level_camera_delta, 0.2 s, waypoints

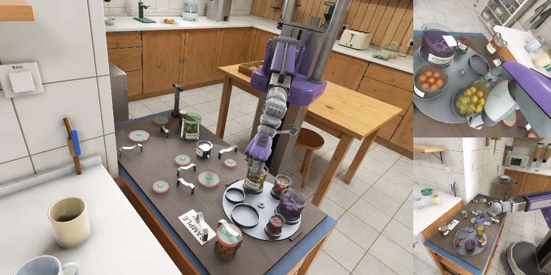R 248 580 710, 0 100 1, -43 1 -90, 67, tips 15 5 123, 24 91 123, 7 85 123, -8 29 64, -17 31 56. Base. Camera 674, 6 54 84, 99 -11 0

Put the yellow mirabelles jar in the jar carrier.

R500499500500500500507t500495499i500505499m500506500r500500501l501500500
